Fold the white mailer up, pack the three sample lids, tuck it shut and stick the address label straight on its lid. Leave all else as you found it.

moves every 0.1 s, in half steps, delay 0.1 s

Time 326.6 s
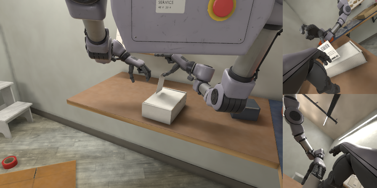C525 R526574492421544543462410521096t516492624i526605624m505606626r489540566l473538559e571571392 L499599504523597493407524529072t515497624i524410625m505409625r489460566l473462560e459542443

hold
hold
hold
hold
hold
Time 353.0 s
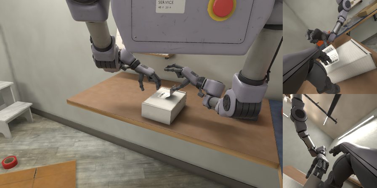C525 R539590485422544544462410522096t516492623i526605624m505606626r489540566l473538559e580573386 L513609497523597493407524529072t515497624i524410625m505409625r489460566l473462560e467549437

Rt500500501 L498534500
R496490502 L498522500
R490476504
R486468506 L500508498500500502500m500501501
R484466506
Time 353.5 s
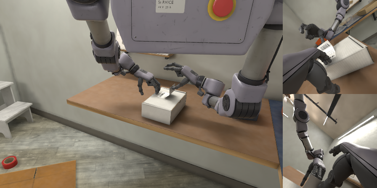C525 R538588485422544544462410522096t516492623i526605624m505606626r489540566l473538559e579573386 L512615497524597493408525529073t515497624i525409625m505408624r489460566l473462560e466546440

R484468506 Lm500502502
R486472506
R486476506 Lm500503502
R486478508
R486480508
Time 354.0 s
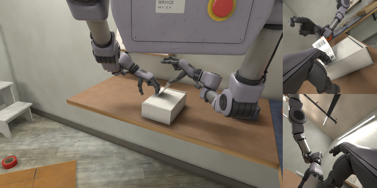C525 R534581487422544544462410522096t516493624i526605624m505606626r489540566l473538559e577573386 L512615497525597493408526529073t515497624i524409625m505408625r489460566l473462560e466546440

R486480508
R486482506 Lm500503501
R486482506
R490486504 Lm500504501
hold
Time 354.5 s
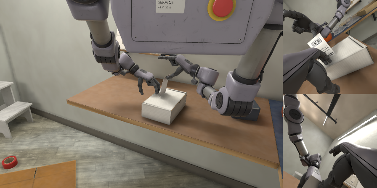C525 R530576489422544544462410522096t516493624i526605624m505606626r489540566l473538559e574572388 L512615497525597493408526530072t515497624i524410625m505408625r489460566l473462560e466546440

hold
hold
hold
Lm500504501
hold
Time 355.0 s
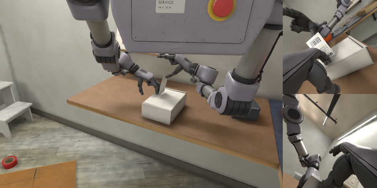C525 R530575489422544544462410522096t516493624i526605624m505606626r489540566l473538559e573572388 L512615497525597493408526530072t515497624i524410625m505409625r489460566l473462560e466546440

hold
Lm500505501
hold
hold
hold
hold
hold
hold
Lm500505501
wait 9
Lm500506501
hold
hold
hold
hold
hold
hold
Lm500505500
hold
hold
hold
hold
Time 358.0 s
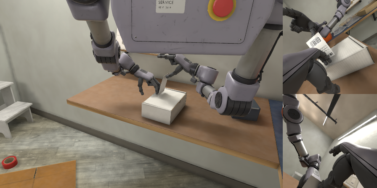C525 R530575489422544544462410522096t516493624i526605624m505606626r489540566l473538559e573572388 L513615497525597493408526530072t515497624i524410625m505409625r489460566l473462560e467546440

hold
hold
hold
Lm500505501
hold
hold
hold
hold
Lm500506501
hold
hold
hold
hold
hold
hold
hold
hold
Lm500505501
hold
hold
hold
hold
hold
hold
hold
hold
hold
hold
hold
Lm500506501
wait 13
Lm500505501
hold
hold
hold
L500510498
hold
hold
hold
hold
hold
hold
hold
hold
Lm500505500
hold
hold
hold
L492492502
L484476506
L470464517m500502501
L459464525m500497500
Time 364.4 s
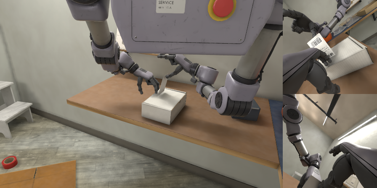C525 R530575489422544544462410522096t516493624i526605624m505606626r489540566l473538559e573572388 L511613497524597493408525529070t515497624i524410625m505413625r489460566l473462560e466547439

L451464527m500496500
R498500502 L453464525
R486500506 L470476517
R474500513
R470500515 L500500500
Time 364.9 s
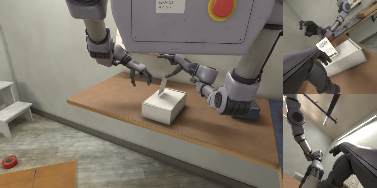C525 R529575490422544544462410522096t516493624i526605624m505606626r489540566l473538559e573572389 L501604503523597493407524529072t515497624i524410625m505410626r489460566l473462560e460541443

R472502513
R480510508
R492516504
R510516496 L510502496
R522512489 L518502490
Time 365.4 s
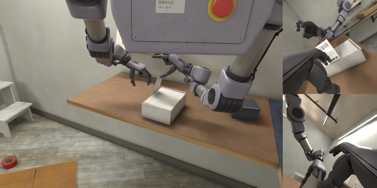C525 R523576493422544544462410522096t516493624i526605624m505606626r489540566l473538559e569571392 L501604503523597493407524529072t515497624i524410625m505410626r489460566l473462560e460541444

R528512483 L524502487
R526512483 L520504488
R524514485 L516506492
R524516487 L514508490
R524518487 L516506492
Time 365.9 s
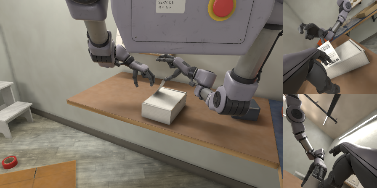C525 R528579490422544544462410522096t516493624i526605624m505606626r489540566l473538559e573572388 L505604501523597493407524529072t515497624i524410625m505410626r489460566l473462560e463545440

R524520487 L516506492
R522520487 L516506492
R520522490 L514508492
R518524490 L514508492
R518526490 L514506494
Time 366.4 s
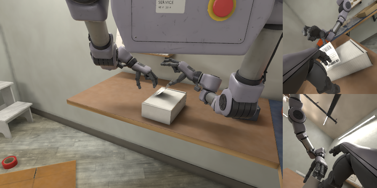C525 R535585486422544544462410522096t516493624i526605624m505606626r489540566l473538559e577573386 L509606499523597493408524529072t515497624i524410625m505410626r489460566l473462560e465548438

R516526492 L516506494
R514524492 L514506492
R510516496 L510506494
R504506498
L500500500
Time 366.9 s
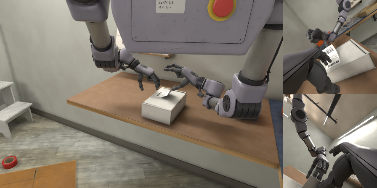C525 R538590484422544544462410522096t516493624i526605624m505606626r489540566l473538559e579573385 L512608497523597493407524529072t515497624i524410625m505410626r489460566l473462560e466549436

hold
hold
hold
hold
hold
hold
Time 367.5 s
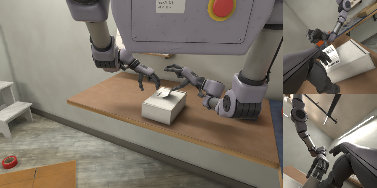C525 R538590484422544544462410522096t516493624i526605624m505606626r489540566l473538559e579573385 L512608497523597493408524529072t515497624i524410625m505410626r489460566l473462560e466549436

hold
hold
hold
hold
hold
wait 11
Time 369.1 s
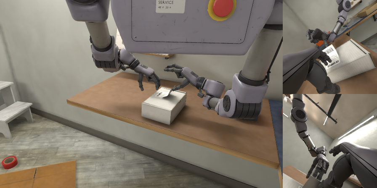C525 R538590484422544544462410522096t516493624i526605624m505606626r489540566l473538559e579573385 L512608497523597493408524529072t515497624i524410625m505410626r489460566l473462560e466549436

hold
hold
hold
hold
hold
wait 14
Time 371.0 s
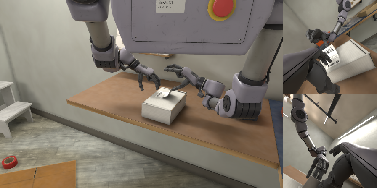C525 R538590484422544544462410522096t516493624i526605624m505606626r489540566l473538559e579573385 L512608497523597493408524529072t515497624i524410625m505410626r489460566l473462560e466549436

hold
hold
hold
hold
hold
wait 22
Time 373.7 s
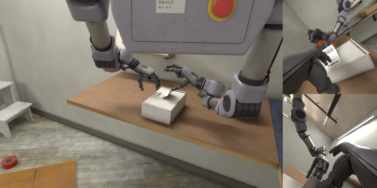C525 R538590484422544544462410522096t516493624i526605624m505606626r489540566l473538559e579573385 L512608497523597493408524529072t515497624i524410625m505410626r489460566l473462560e466549436

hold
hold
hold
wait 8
R504508498 L508502496
R508518496 L516504492
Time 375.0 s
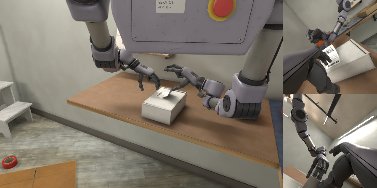C525 R538591484422544544462410522096t516493624i526605624m505606626r489540566l473538559e579573385 L512608497523597493407524529072t515497624i524410625m505410626r489460566l473462560e466549436

R510522494 L520508488
R510520494 L520508488
R508520496 L520508488
R508520496 L522506489
L522514489
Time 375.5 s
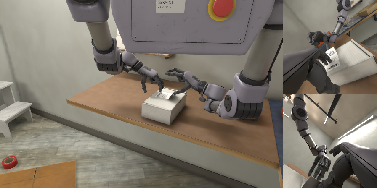C525 R541596483422544544462410522096t516493624i526605624m505606626r489540566l473538559e580573386 L517610494523597493408524529072t515497624i524410625m505410626r489460566l473462560e469552434

R502504498 L520524488
L514528490
L508526494
L504522500
L502526498
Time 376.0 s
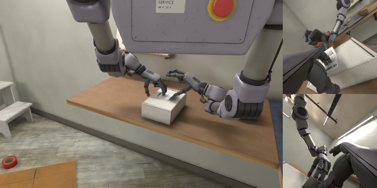C525 R541597482422544544462410522096t516493624i526605624m505606626r489540566l473538559e581573386 L521614492524597493408525529072t515497624i524410625m505409625r489460566l473462560e471552433

Lm500500501
L502522496m500501502
hold
hold
Li500502500m500502503
hold
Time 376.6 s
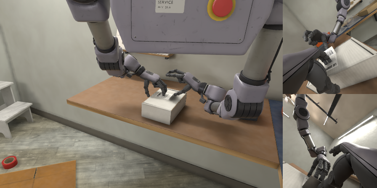C525 R541597482422544544462410522096t516493624i526605624m505606626r489540566l473538559e581573386 L521615492526596492409528530073t515497624i525408625m505408624r489460566l473462560e471551435

R502504498498502496500 Lm500503503
R504506498496502492500
R504508498494500488500 Li500502501m500503504
R504508498494500488500
R506508498494500488500
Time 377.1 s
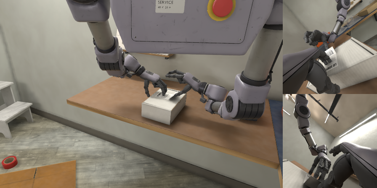C525 R541598482424549544458413524096t516493624i526605624m505606626r489540566l473538559e582573385 L521615492527596492409528530073t515497624i525409625m505409624r489460566l473462560e471551434

R506508496494500490500
R506504498496500494500t500498500 Li500501500
R504502498t499496500
Rt499496500 Lm500503503
Li500501499
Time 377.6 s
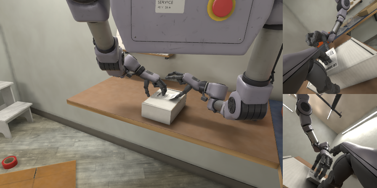C525 R542600482428556541452417528096t516491624i526605624m505606626r489540566l473538559e583573383 L521615492527596492409528530072t515497624i524410626m505409625r489460566l473462560e471551434

Rt500499500
R502500498 Li500500499
Li500499500
R502500496
Lm500504503
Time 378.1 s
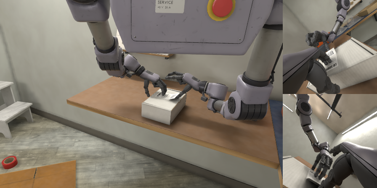C525 R542600482428556542452417528096t515488623i526605624m505606626r489540566l473538559e583573383 L521615492527596492409528530072t515497624i524411625m505409625r489460566l473462560e471551434

hold
hold
hold
Lm500504502
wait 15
Lm500505502
hold
hold
hold
hold
hold
hold
hold
hold
hold
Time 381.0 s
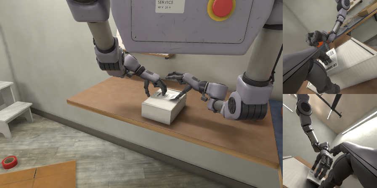C525 R542600482428556542452417528096t515488623i526605624m505606626r489540566l473538559e583573383 L521615492527596492409528530072t515497624i524410625m505409625r489460566l473462560e471551434

hold
hold
hold
hold
hold
hold
Lm500504502
hold
hold
hold
hold
hold
hold
hold
hold
hold
hold
hold
Lm500505503
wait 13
Lm500505502
hold
hold
hold
hold
hold
hold
hold
hold
hold
hold
R506500496
R510500494
R512500492
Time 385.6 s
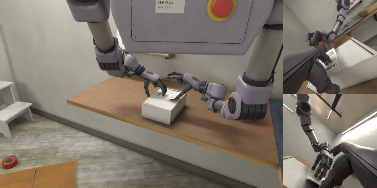C525 R542600481428555542452417528096t515488623i526605624m505606626r489540566l473538559e583573383 L521615492527596492409528530072t515497624i524410625m505409625r489460566l473462560e471551434

R512500492
R514498492
R516498492
R516496490
R516496490
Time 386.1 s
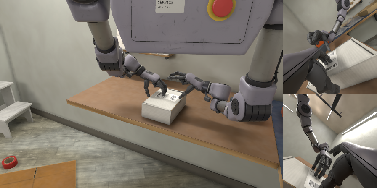C525 R545599480428556542452417528096t515488623i526605624m505606626r489540566l473538559e585573381 L521615492527596492409528530072t515497624i524410625m505409625r489460566l473462560e471551434

R512498494
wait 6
Lm500504503
hold
hold
hold
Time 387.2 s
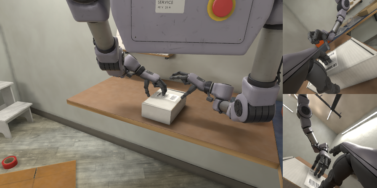C525 R547599479428556542452417528096t515488623i526605624m505606626r489540566l473538559e587573380 L521615492527596492409528530072t515497624i524410625m505409625r489460566l473462560e471551434

hold
hold
hold
hold
Lm500505502
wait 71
R522482485502500502500 L502516496
R543464475502500504500 L502508496
R561456464502500504500 L504502496
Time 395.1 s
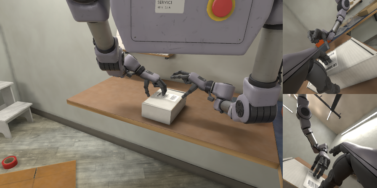C525 R548598478428555542452416528096t515488623i526605624m505606626r489540566l473538559e588573379 L521615492527596492409528530072t515497624i524410625m505409625r489460566l473462560e471551434

R565458462502502504500 L504496496
R569460458504504504500 L504492494500500508500
R571462458502504504500 L508490492
R573462460502504504500 L514492494502500506500m500499499
R569466462502502504500 L518496494502500506500m500496498
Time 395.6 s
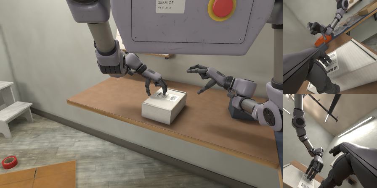C525 R567585467427552545456414527096t515488623i526605624m505606626r489540566l473538559e602571367 L522613491522597493407524530070t515497624i524410625m505414627r489460566l473462560e472553432

R541480475 L514506494
R516492490 L504514496
L498518500
L498514502502500502500
L506496498502500510500
